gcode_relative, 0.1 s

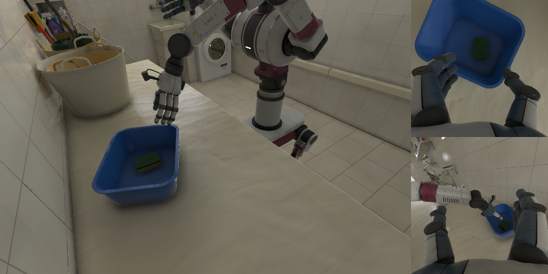R 536 -22 520, 67 74 -7, 73 -67 -16, 126, tips 0 -75 145, 23 74 147, 0 74 147, -23 74 147. L 759 146 227, 49 -4 -87, -10 -100 0, 86, tips 0 53 145, 23 -51 147, 0 -51 147, -23 -51 147. Camera 915 769 591, -37 -69 -62, -85 52 -8

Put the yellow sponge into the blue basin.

M2
